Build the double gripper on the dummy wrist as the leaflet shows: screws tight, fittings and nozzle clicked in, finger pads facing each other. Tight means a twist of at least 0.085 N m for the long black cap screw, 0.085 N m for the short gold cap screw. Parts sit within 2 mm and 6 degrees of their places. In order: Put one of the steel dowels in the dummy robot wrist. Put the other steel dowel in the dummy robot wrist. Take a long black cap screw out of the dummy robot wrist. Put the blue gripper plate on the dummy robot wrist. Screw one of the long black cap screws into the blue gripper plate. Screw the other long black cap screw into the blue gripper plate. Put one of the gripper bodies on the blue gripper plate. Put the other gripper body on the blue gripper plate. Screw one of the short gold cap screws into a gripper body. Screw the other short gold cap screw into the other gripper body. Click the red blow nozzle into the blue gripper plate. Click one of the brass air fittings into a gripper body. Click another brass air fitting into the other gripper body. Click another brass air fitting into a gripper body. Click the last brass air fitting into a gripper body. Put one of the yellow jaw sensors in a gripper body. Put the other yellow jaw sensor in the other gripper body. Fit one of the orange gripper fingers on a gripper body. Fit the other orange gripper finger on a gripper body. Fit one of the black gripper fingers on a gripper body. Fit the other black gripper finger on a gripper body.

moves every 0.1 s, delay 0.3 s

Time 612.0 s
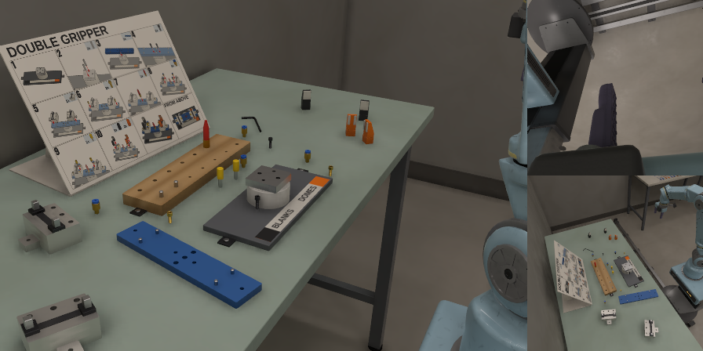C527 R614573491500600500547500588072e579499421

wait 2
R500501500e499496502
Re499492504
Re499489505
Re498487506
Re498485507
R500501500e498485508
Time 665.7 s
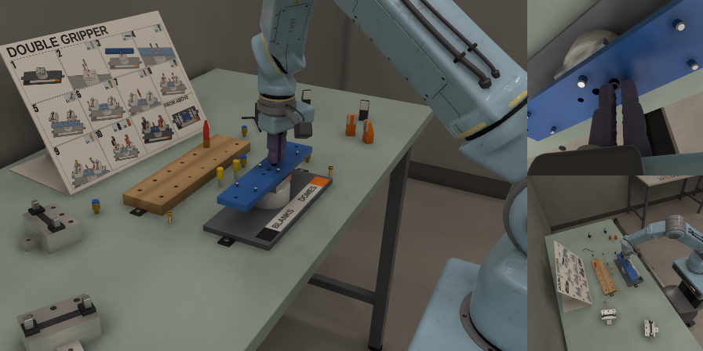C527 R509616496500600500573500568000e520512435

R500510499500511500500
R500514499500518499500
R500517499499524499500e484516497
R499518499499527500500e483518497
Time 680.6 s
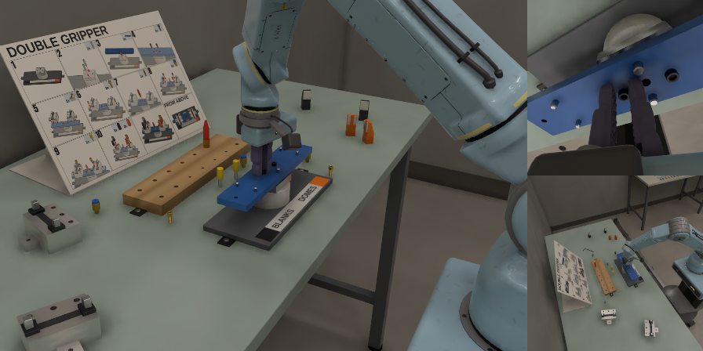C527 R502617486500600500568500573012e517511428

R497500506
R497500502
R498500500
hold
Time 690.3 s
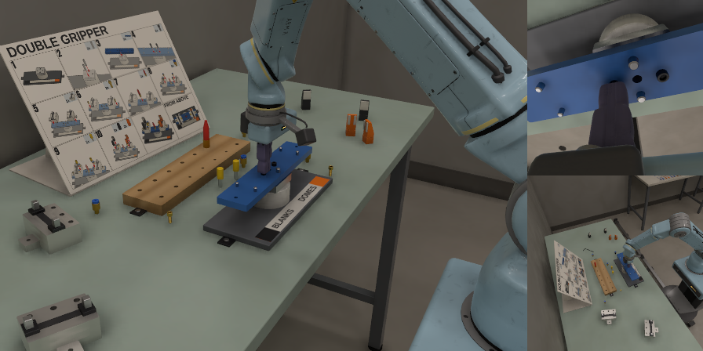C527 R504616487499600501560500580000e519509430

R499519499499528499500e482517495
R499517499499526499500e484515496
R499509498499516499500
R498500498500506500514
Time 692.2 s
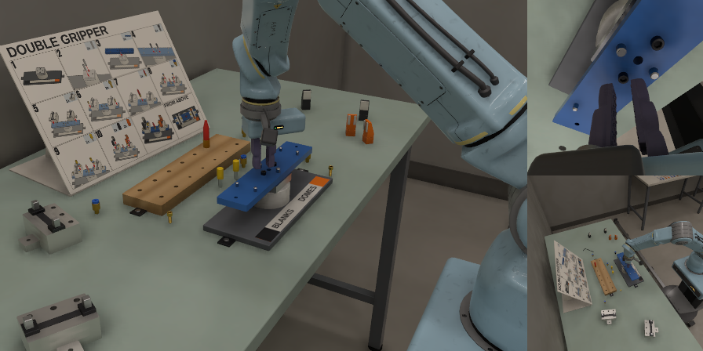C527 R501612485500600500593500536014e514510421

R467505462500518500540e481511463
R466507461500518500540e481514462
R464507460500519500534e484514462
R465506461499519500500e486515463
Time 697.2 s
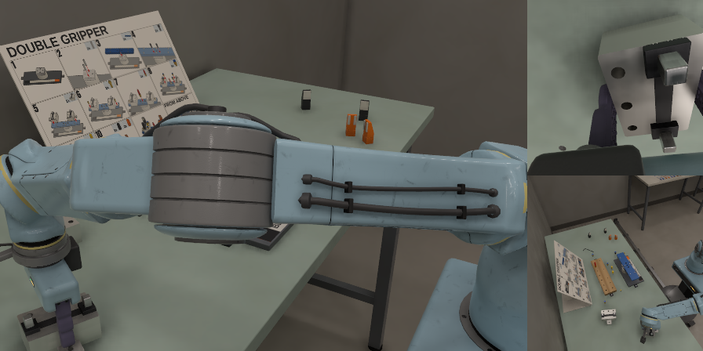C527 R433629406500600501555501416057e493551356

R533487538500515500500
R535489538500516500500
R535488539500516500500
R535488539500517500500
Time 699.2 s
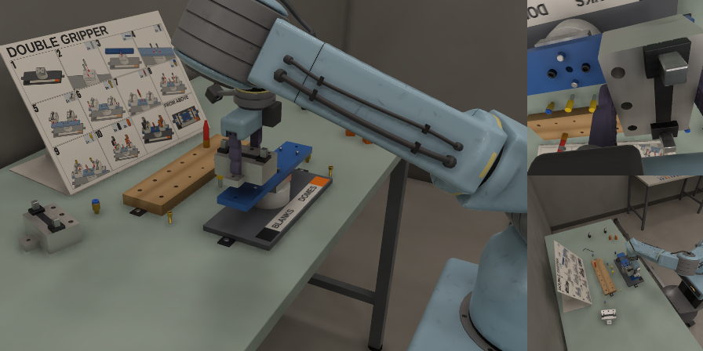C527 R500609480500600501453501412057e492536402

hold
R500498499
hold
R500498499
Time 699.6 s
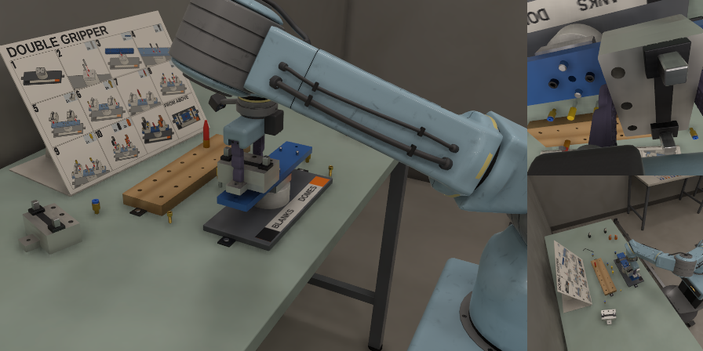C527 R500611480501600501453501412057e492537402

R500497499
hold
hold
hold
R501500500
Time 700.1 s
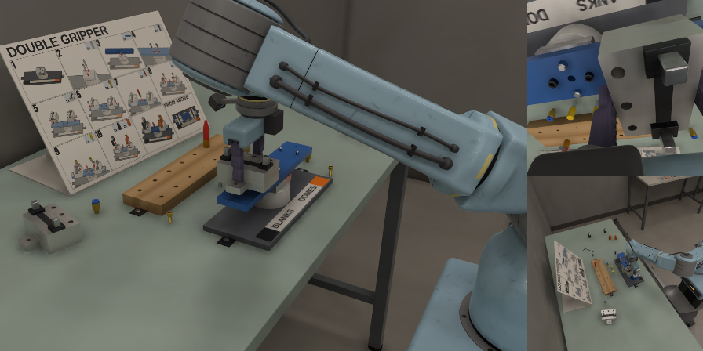C527 R500610480501600501453501412057e492537402

R501502500
R500504500
R500505500
R500505500
R501505499
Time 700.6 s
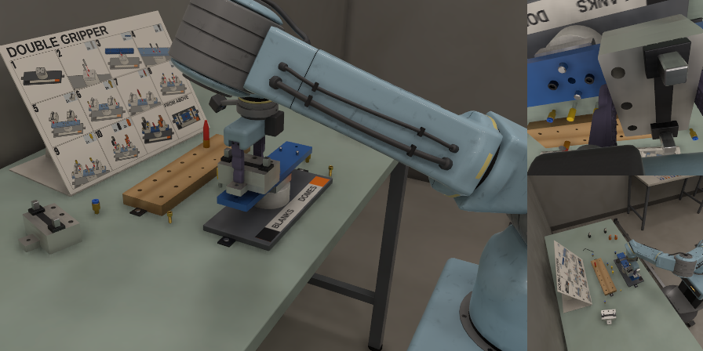C527 R500612480501600501453501412057e492537402

hold
hold
R501499500500500500500
hold
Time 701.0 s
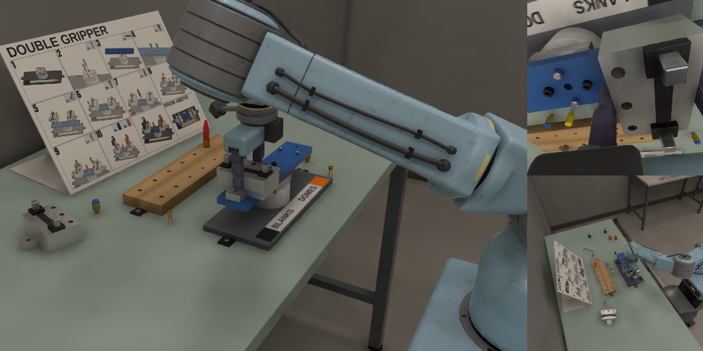C527 R500614480500600501453501412057e491539403

hold
R500501499500500500514
R500501499500500500513
hold
R500500500
hold
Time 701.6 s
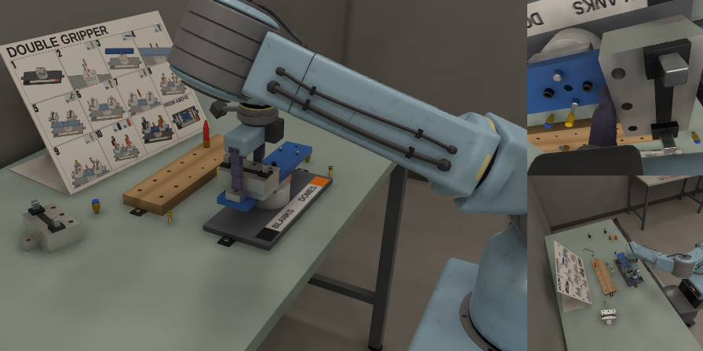C527 R500614480500600501453500412066e491539403

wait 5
R500499501
R500496502
R500487501
R500477500
R500467500
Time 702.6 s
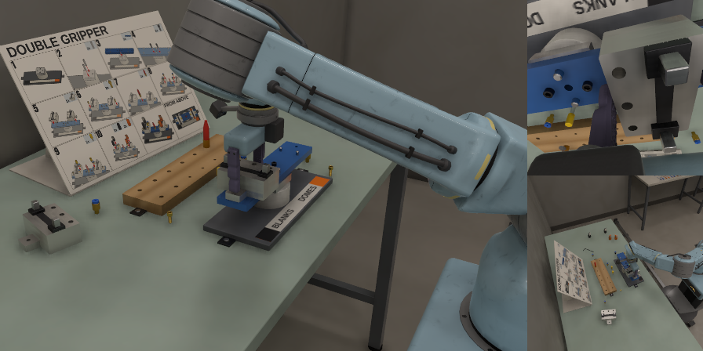C527 R500613481500600500453500412070e492538403

R495463499
R475475495501503500500
R454492492501505502500
R444508490501506502500e487526487
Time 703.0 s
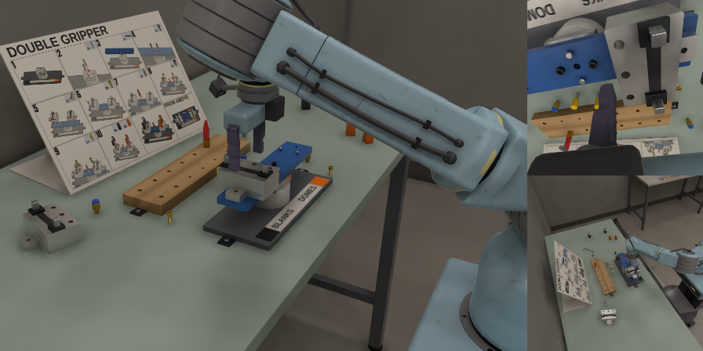C527 R500600481500600501453500412070e495530401

R444515490501507502500e485533488
R444519490502507503500
R444520490502506503500
R444520490502506503500
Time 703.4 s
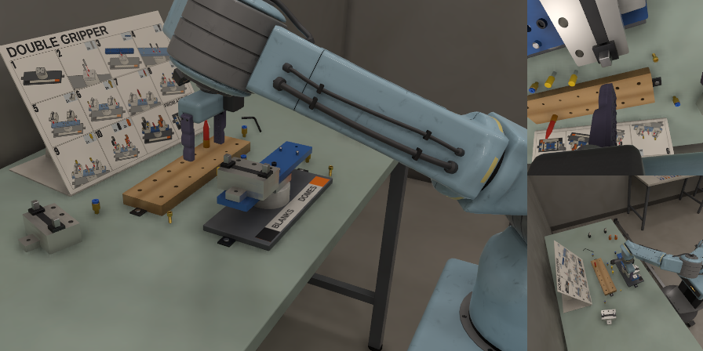C527 R477601477497600502445501417070e491539396

R443520490501506503500
R443521490501506503500
R445520491502506503500
R445520491502506503500
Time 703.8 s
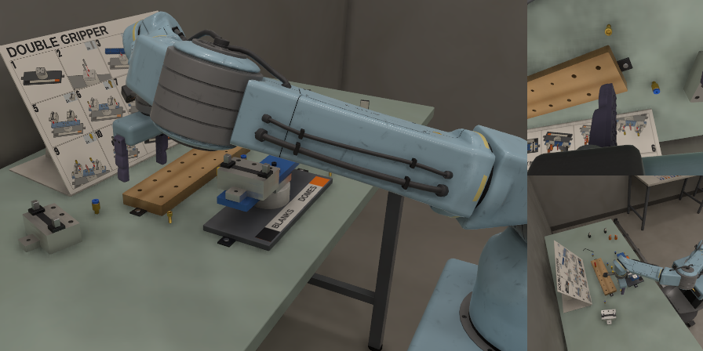C527 R452609472494600505437500422070e486552395

R448518491502506503500
R459515493501505502500
R472511495501503502500
R485506498
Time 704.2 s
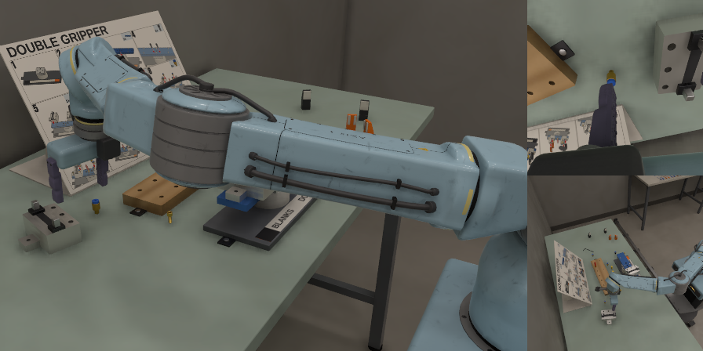C527 R429617469492599509430500429070e485565401

hold
hold
R500501500500500500500
R500500500
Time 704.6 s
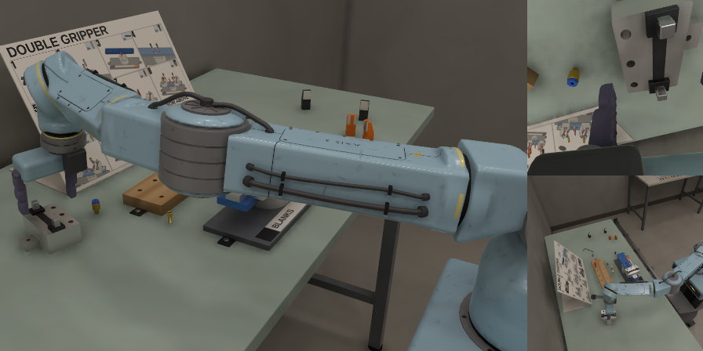C527 R421620467490599510428500431070e485569406

R501501500
R501508498
R500515495e498511494
R499519496e499514495
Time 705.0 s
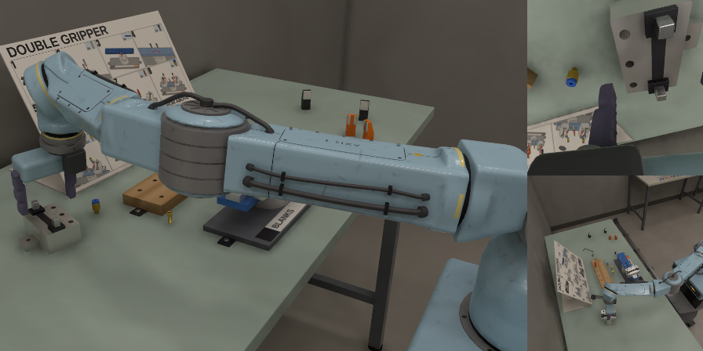C527 R421620467491599510428500431070e485569406

R499519499e499514500
R498518501e500511504
R497514500e500508503
R497508499
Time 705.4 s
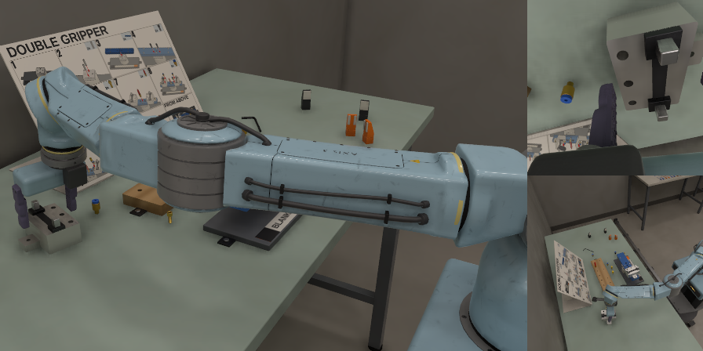C527 R421627466491599510428500431070e484575404

hold
hold
R500499500500500500460
R500499500500500500460
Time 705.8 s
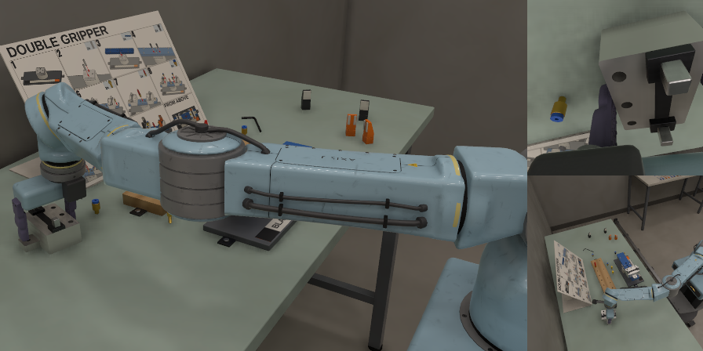C527 R420631466491599510428500431070e484577405

R500500500500500500460
R500500500500500500460
R500500500500500500490
R500500500500500500490
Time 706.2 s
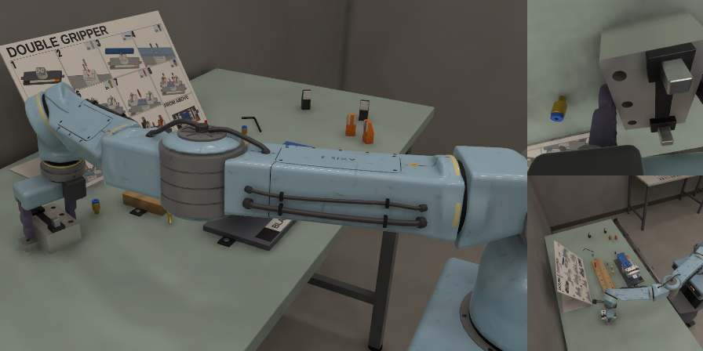C527 R420631466491599510428500431057e484577405

R500500500500500500490
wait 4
R500488500
R500474500
R500456499
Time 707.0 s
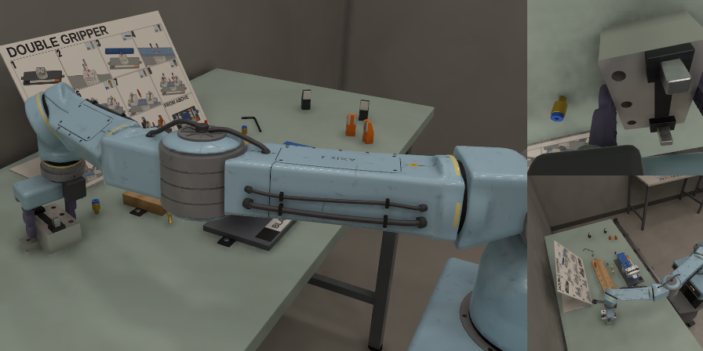C527 R420631466491599510428500431057e484577405

R501443500
R504440502499496501500
R509443504499489501500e505467502
R518458508500480500500e505471496
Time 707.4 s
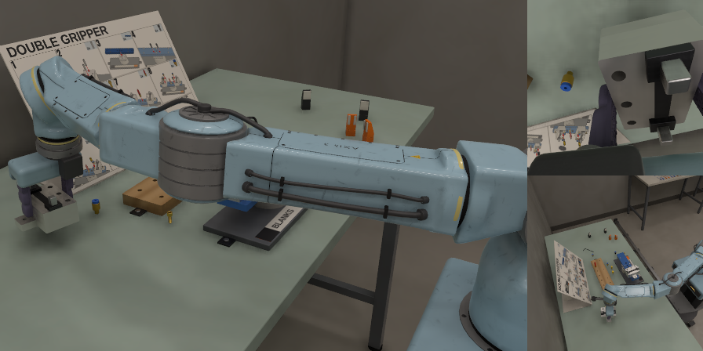C527 R420618466491599510428501431057e485571405

R526475510500472500500
R530488512499467500500
R532495513499465500500
R533498513500465500500
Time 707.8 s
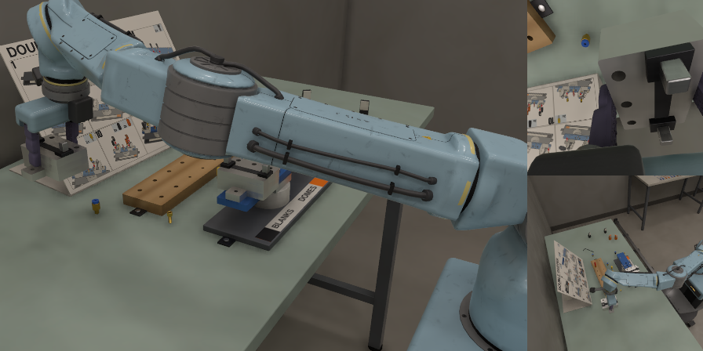C527 R427597469488599507451501413057e487553404

R533498512500465500500
R533498512499464500500
R533498513499464500500e512476515
R533498513499465500500e512479516
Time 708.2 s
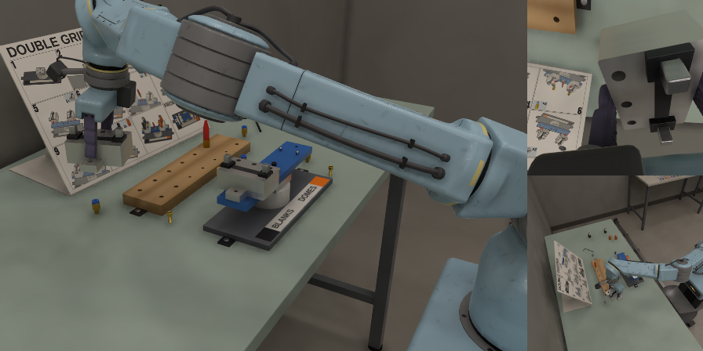C527 R441596474486599501502501400057e490542404

R533498513499465500500
R534498513499464500500
R534498513499465499500
R534498512500465499500
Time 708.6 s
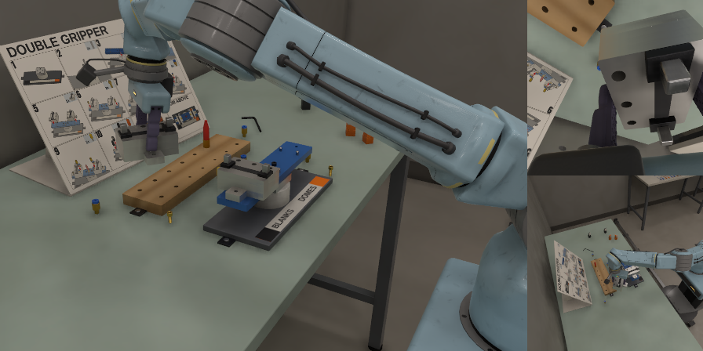C527 R454596479487599494547501412057e494534408

R534498513500465500500
R534498513500465500500
R534498514500465499500e515488518
R533498513500465499500
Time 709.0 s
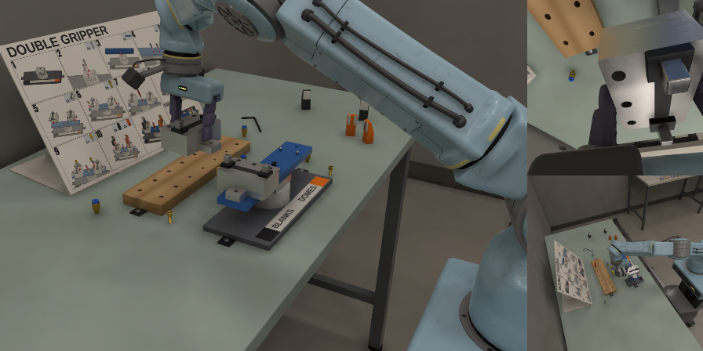C527 R470596485493599488589501454057e503523418

R533498513500465499500
R534498513500465499500
R533498513500466499500
R533498513500465499500
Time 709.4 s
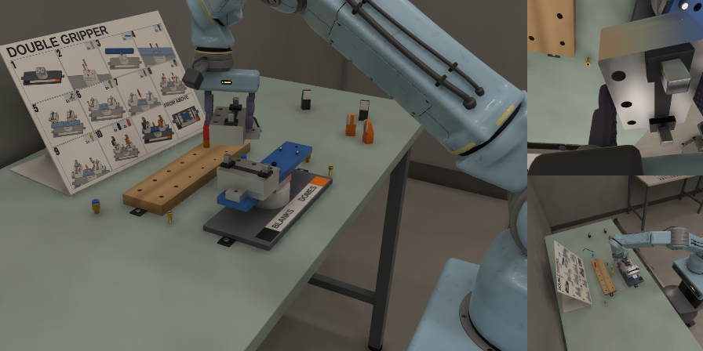C527 R485596491500599487600501508057e511517426

R533497514500465500500
R534498514500465500500
R532501513501466499500
R527514511501471499500e509499510
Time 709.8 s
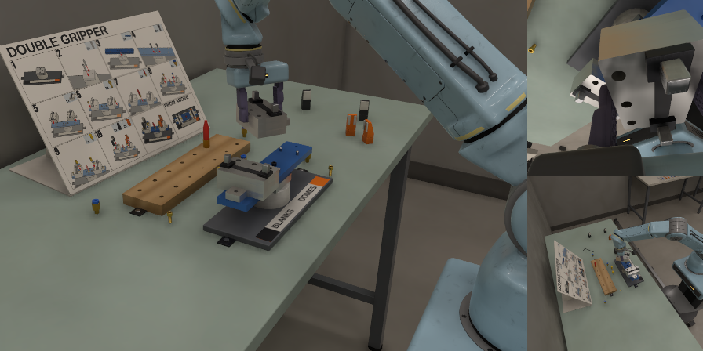C527 R499596496507599488582501557057e520511433

R520527508500479500500e501507512
R512531505500488500500
R504526502
R500514500
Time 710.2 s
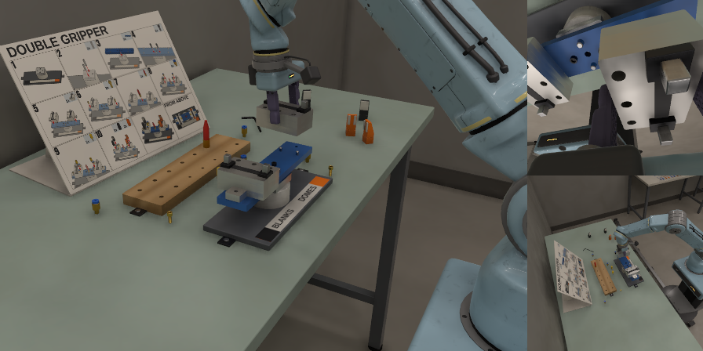C527 R510600501511599492552501585057e525509436

hold
hold
hold
R499501500
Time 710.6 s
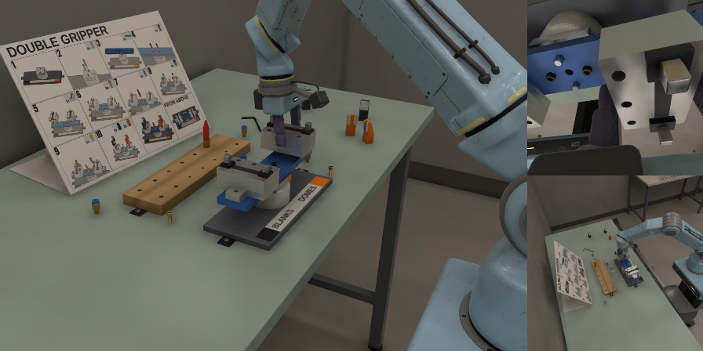C527 R512610502512599493547501588057e523513441

R499503500501500500500
R500504500
R500504500
R500505500
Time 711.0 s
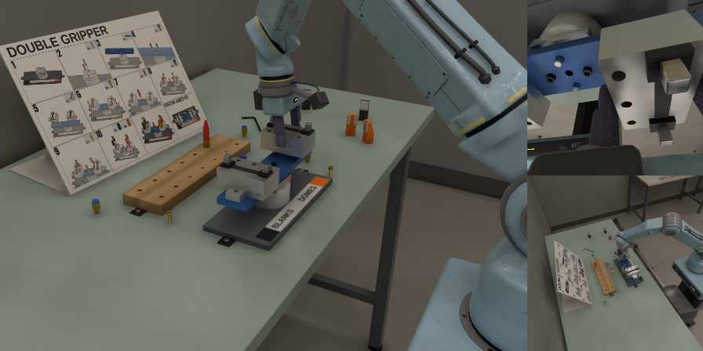C527 R512611502511599493547501588057e523514441

R500505500
hold
hold
R500501500500500500514
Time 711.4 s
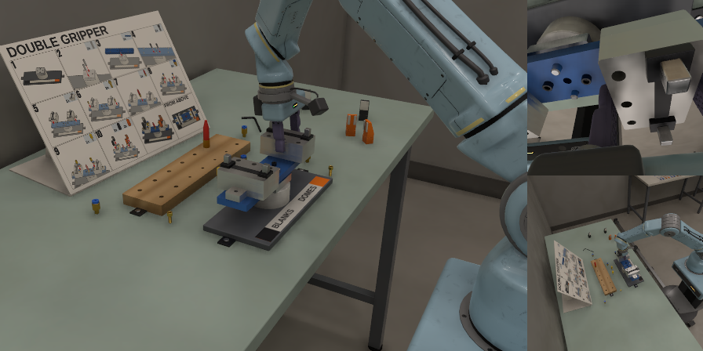C527 R512613502512599493547500588057e522515442

R500501500500500500513
hold
hold
hold
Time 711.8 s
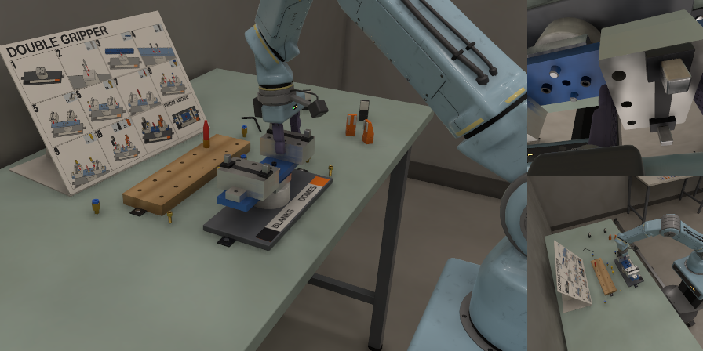C527 R512614502512599494547500588066e522515441

hold
R500498499
R500496499
R499488499
R499479499
R500469500
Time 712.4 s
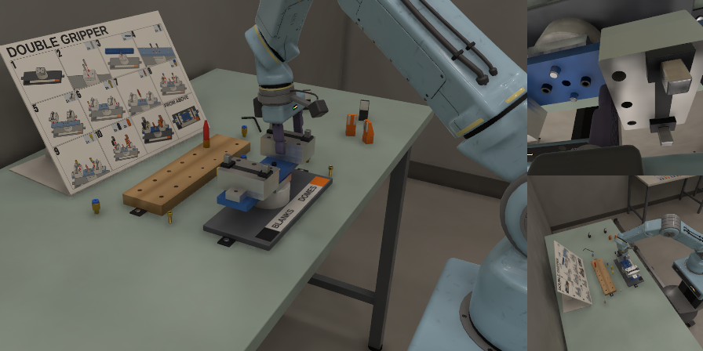C527 R512613502512599494547500588070e522515441

R503465502500498500500
R514472508500490501500
R525484516501481503460
R532498521501476504460
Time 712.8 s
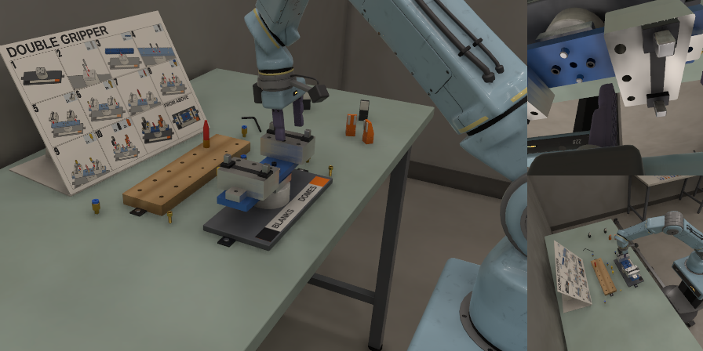C527 R512603502512599494546500589070e526509438

R534508521501475504460
R534513522501475504461
R533515521501475505500e525502522
R531522519500476505500
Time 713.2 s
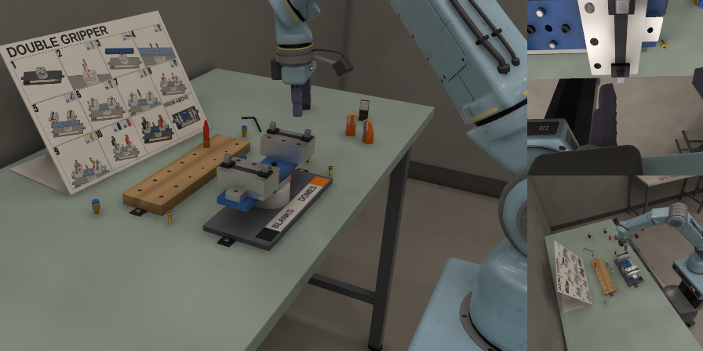C527 R523598509509600498519501598052e537504444

R527531517500479504500
R519541513500486503500
R511546507500492502500
R505540502500496500500
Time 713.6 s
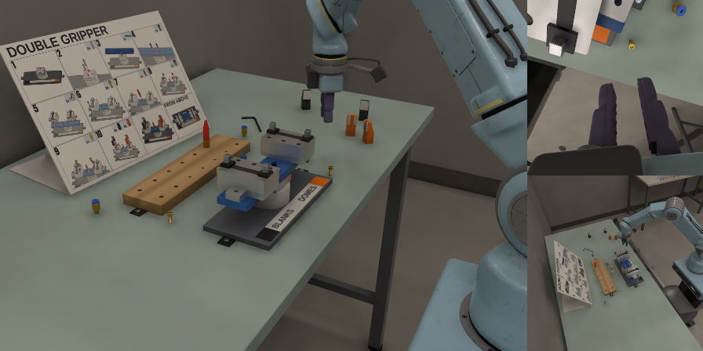C527 R537606517502600500482500598019e547507455

R502528500
R500514500
hold
R500500500
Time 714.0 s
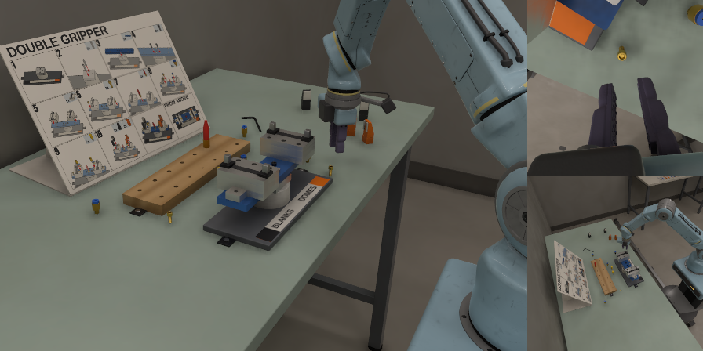C527 R541623520500600500470500596019e549515463

hold
R499500500
R495504500
R491508499
R493512500
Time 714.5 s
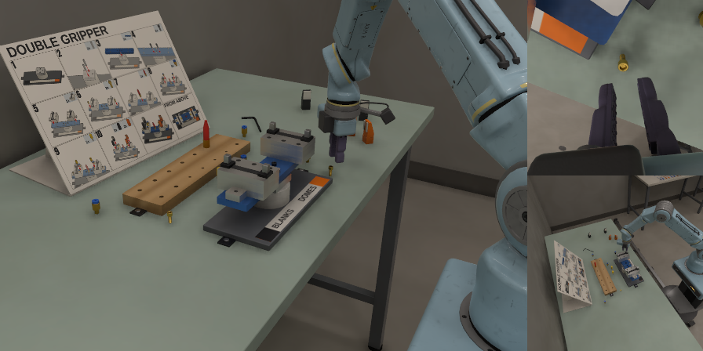C527 R541626520500600500471500596019e548517464

R497512501
R500508501
hold
R500500500
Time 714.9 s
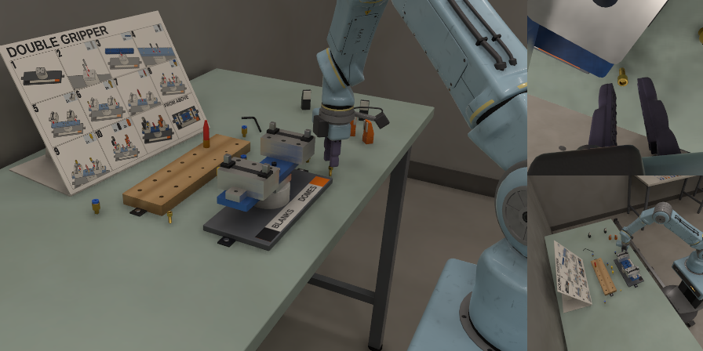C527 R539630520501600500471500596019e546520466

R500500500500500501480
hold
R500500500500500500500
hold
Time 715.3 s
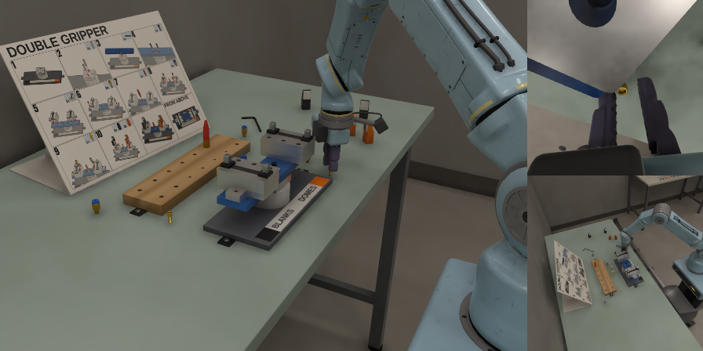C527 R538631520500600500471500596019e547520466

R500500500
hold
hold
hold
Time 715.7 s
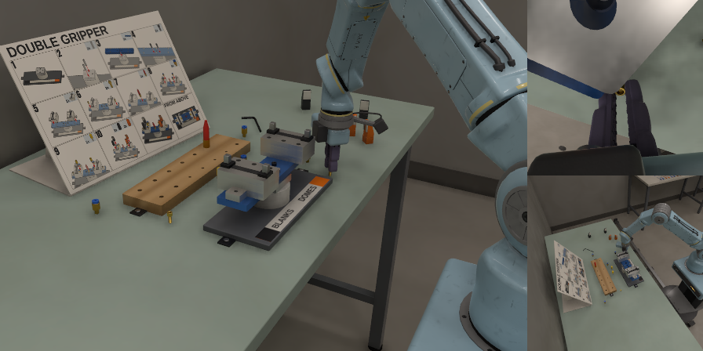C527 R538631520500600500471500596009e547520466

R500489500
R500476500
R497463500500497500500e501479484
R493456499500491500500e501477481
R485460497500481500500
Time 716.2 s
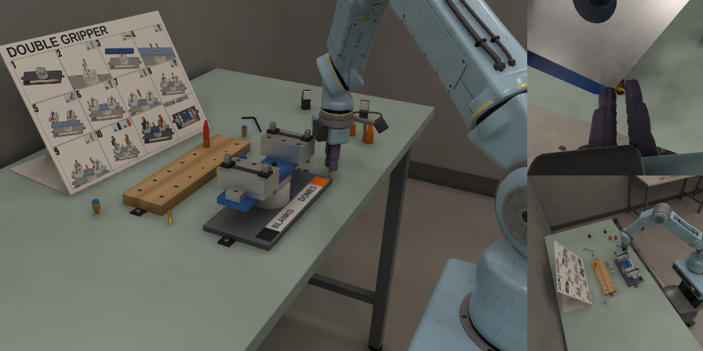C527 R538628520500600500471500596008e547517464

R480470496500473500500
R475480496500468500500
R474485496500467500500
R477489496500470500500
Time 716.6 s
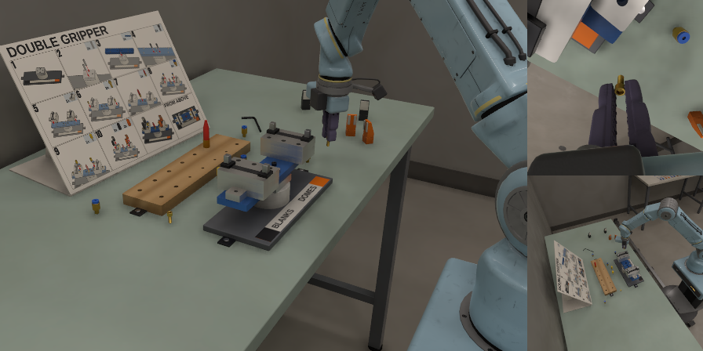C527 R534611519500600500452499587008e549509457

R481494497500476500500
R488504498500485500500
R494513499500492500500
R498511499
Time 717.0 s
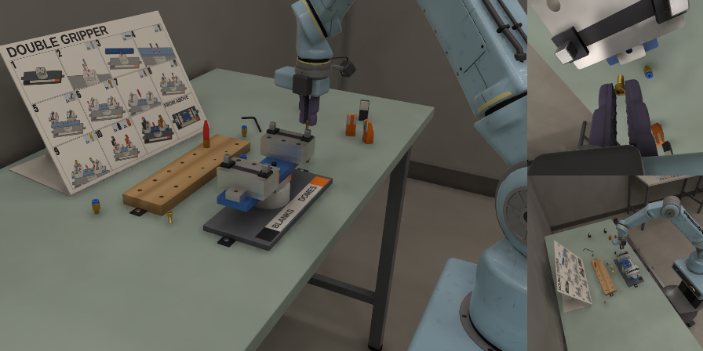C527 R524605518500600500417500556008e549507456

R500504499
R500500500
hold
hold
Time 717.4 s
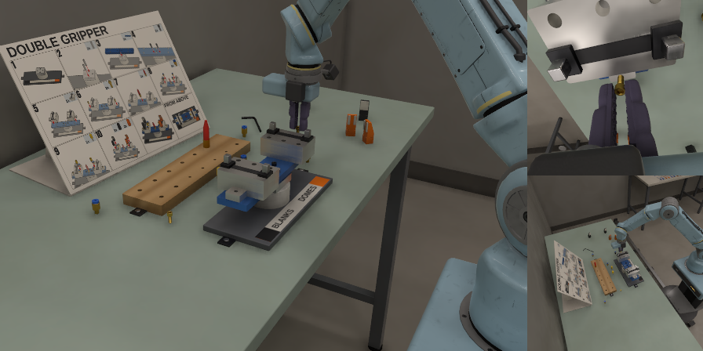C527 R521609517500600500412500547008e548509457

R500502500
R499505500
R499508499
R499509499
R500510500
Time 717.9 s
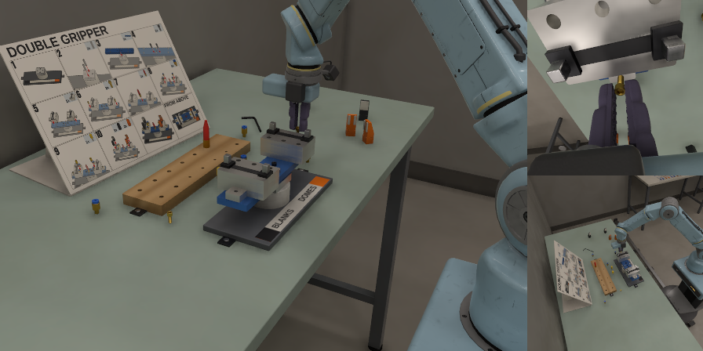C527 R521609517500600500412500547008e548509458

R500510500
R500506500
hold
hold
